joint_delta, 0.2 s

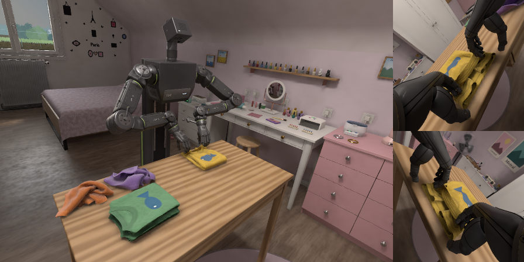R joints 45 44 -105 139 -6 -80 83, 287 -65 834, 4 1 -100, 92 39 4, 36, tips 12 15 104, 18 64 105, 3 64 105, -10 64 102, -23 65 92. L joints 46 46 -107 139 -6 -78 83, 288 74 833, 4 -2 -100, -92 40 -5, 37, tips 12 -14 105, 17 -64 105, 3 -64 105, -11 -64 102, -24 -66 91. Torso joints 762. Base. Camera 1100 -755 1387, -67 64 -37, 67 74 8

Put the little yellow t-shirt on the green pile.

R461502534516515488458501t500500500i500500500r500500500l500500500 L499499494515514490487499t500500500i501500500m500499501r501500500l500500500
